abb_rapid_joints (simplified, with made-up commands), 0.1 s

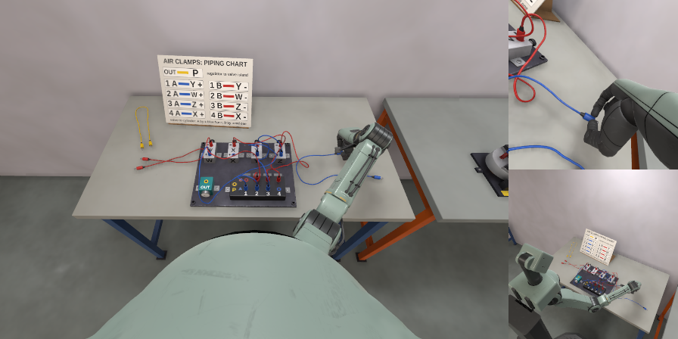R joints 37 34 73 18 -74 -41, 681 -362 74, 0 -12 -99, 100 4 0, 0, tips 23 42 129, 26 68 131, 8 54 76, -13 51 67. Torso joints 703. Base. Head 0 56. Camera 101 0 811, 56 0 -83, 0 -100 0
MoveAbsJ [36.9,34.1,72.6,18.5,-73.8,-41.4], v10, fine, tool0;
g_MoveTo 0.0;
Set_thumb [23.1,42.0,128.8];
Set_index [25.7,68.0,131.1];
Set_middle [8.5,54.3,75.9];
Set_ring [-13.3,51.3,67.0];
Set_torso [703.1];
Set_base [0.0,0.0,0.0];
Set_head [0.1,56.0];

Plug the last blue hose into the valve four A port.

MoveAbsJ [39.0,37.5,61.5,21.5,-67.9,-46.8], v500, fine, tool0;
Set_thumb [23.7,52.5,123.7];
Set_index [27.1,56.7,124.5];
Set_middle [8.5,54.3,76.0];
Set_ring [-13.3,51.1,67.4];
